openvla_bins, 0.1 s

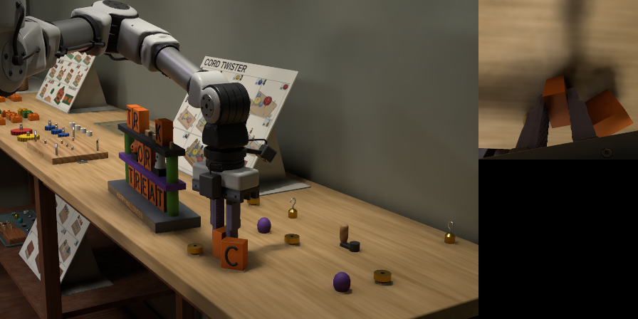R -24 128 1190, -1 97 23, 73 16 -67, 21. Base. Camera 434, 0 -97 -23

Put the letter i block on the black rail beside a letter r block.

128 125 127 128 128 128 0 128 128 128
